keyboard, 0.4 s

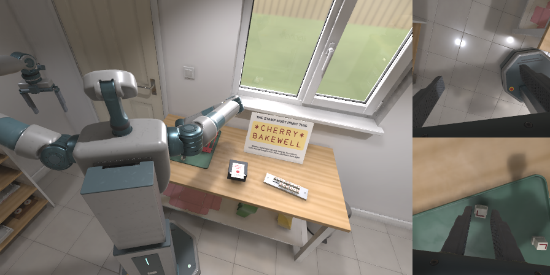R -123 1060 972, 0 100 0, -73 0 69, 32. L -785 655 893, 0 100 0, 98 0 18, 128. Base. Camera 1112, 3 67 74, 100 -4 0

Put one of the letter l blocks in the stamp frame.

R> f14
